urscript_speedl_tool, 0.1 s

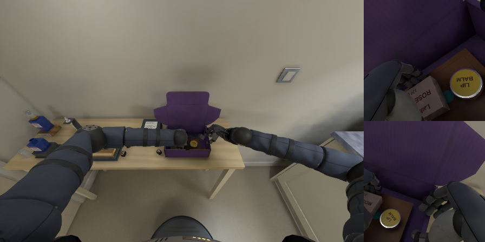R 141 544 397, -42 91 4, 2 -4 100, 34, tips 15 23 124, 21 71 126, 4 71 125, -12 72 122, -27 74 109. L 0 613 416, 0 100 2, 4 2 -100, 85, tips 14 4 124, 21 -97 126, 4 -96 125, -13 -97 122, -28 -98 106. Base. Head 0 46. Camera 648, 0 72 70, 100 0 0

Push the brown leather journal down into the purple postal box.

speedl(in_tool([0.000, 0.000, 0.000, 0.00, 0.00, 0.00]), a=5) # right
rq_move(166) # right
set_thumb([0.000, 0.000, 0.000]) # right
set_index([0.000, 0.000, 0.000]) # right
set_middle([-0.011, 0.006, 0.004]) # right
set_ring([0.000, 0.000, 0.000]) # right
set_little([0.000, 0.000, 0.000]) # right
speedl(in_tool([0.003, -0.022, 0.003, 0.01, 0.01, 0.04]), a=5) # left
rq_move(30) # left
set_thumb([0.000, 0.000, 0.000]) # left
set_index([0.000, 0.000, 0.000]) # left
set_middle([0.008, -0.010, 0.007]) # left
set_ring([0.000, 0.000, 0.000]) # left
set_little([0.000, 0.000, 0.000]) # left
set_base([0.000, 0.000, 0.00])
set_head([0.00, 0.00])
